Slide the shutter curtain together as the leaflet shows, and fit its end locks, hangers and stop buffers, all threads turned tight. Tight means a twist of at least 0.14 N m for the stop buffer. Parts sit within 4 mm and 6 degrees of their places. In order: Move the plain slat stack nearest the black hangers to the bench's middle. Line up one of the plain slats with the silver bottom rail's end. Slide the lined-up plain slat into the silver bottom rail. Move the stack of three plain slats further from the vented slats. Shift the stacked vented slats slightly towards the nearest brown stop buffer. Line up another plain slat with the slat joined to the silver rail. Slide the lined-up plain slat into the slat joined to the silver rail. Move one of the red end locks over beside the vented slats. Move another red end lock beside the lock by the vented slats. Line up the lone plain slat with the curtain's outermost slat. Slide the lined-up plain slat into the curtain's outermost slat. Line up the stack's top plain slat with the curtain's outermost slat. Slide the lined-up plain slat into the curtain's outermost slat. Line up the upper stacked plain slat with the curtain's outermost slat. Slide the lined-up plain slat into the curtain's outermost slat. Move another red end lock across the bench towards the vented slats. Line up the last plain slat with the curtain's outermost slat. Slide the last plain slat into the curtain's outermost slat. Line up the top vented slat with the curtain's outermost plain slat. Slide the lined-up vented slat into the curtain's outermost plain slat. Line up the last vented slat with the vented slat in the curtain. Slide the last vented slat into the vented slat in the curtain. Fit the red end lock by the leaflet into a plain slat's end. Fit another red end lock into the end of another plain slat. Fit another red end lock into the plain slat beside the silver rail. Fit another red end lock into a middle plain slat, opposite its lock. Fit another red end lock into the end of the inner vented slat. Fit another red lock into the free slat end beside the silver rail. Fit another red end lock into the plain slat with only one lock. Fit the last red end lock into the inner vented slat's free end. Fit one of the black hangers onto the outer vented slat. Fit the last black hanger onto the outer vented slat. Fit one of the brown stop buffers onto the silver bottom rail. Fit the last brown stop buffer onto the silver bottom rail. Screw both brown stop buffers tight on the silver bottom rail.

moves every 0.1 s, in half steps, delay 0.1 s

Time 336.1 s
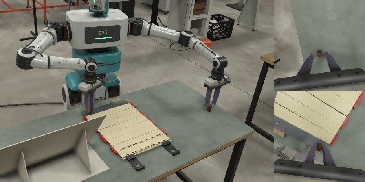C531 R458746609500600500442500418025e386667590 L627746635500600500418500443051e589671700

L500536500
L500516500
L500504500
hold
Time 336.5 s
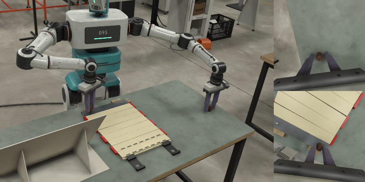C531 R458746609500600500442500418025e386667590 L627751635500600500417500443051e589673699

hold
L500500500500500500462
hold
hold
hold
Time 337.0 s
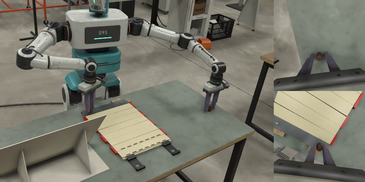C531 R458746609500600500442500418025e386667590 L627751636500600500418500443025e589673700

hold
hold
L498480498
L496446498
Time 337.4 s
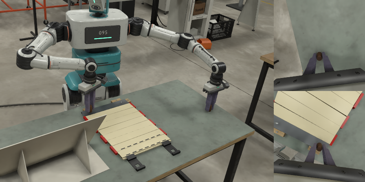C531 R458746609500600500442500418025e386667590 L627750636500600500418500443024e589673700

L470432500500498500500
L428446500500496500500
L396470502500494500500e507486543
L380488504500494502500e504488538
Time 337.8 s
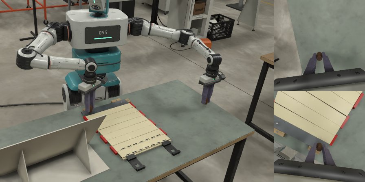C531 R458746609500600500442500418025e386667590 L616738635501600499419501442024e590669705

L371498503500494504500
L369502501502492504500
L369504501502492504500
L371502501500492502500
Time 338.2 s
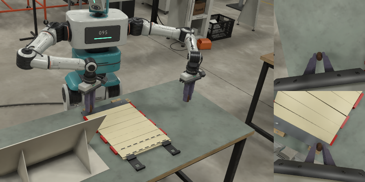C531 R458746609500600500442500418025e386667590 L589737636501600500422501438024e591668711

L371502501500494502500
L369502501500494504500
L369502501500492504500e495506454
L369502501500492502500
